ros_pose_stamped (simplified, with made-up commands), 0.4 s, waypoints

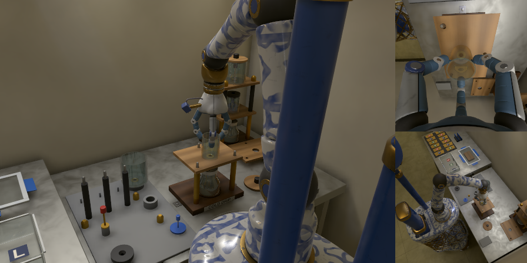R 437 -86 214, 0 0 -100, 84 -54 0, 54, tips 0 -35 146, 30 17 146, -30 17 146. Base. Camera -299 462 676, 75 -51 -43, -55 -84 3
pose: {position: {x: 0.4366, y: -0.0861, z: 0.2141}, orientation: {x: -0.878, y: -0.479, z: 0.000, w: 0.001}}
gripper: {position: 0.0538}
thumb: {thumb_x: 0.0000, thumb_y: -0.0351, thumb_z: 0.1462}
index: {index_x: 0.0301, index_y: 0.0171, index_z: 0.1461}
middle: {middle_x: -0.0304, middle_y: 0.0174, middle_z: 0.1462}
base: {forward: 0.0000, left: 0.0000, turn_left: 0.000}

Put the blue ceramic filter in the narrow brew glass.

pose: {position: {x: 0.4367, y: -0.0863, z: 0.2137}, orientation: {x: -0.878, y: -0.479, z: 0.000, w: 0.002}}
gripper: {position: 0.0671}
thumb: {thumb_x: 0.0000, thumb_y: -0.0419, thumb_z: 0.1462}
index: {index_x: 0.0362, index_y: 0.0213, index_z: 0.1461}
middle: {middle_x: -0.0364, middle_y: 0.0207, middle_z: 0.1462}
base: {forward: 0.0000, left: 0.0002, turn_left: 0.000}
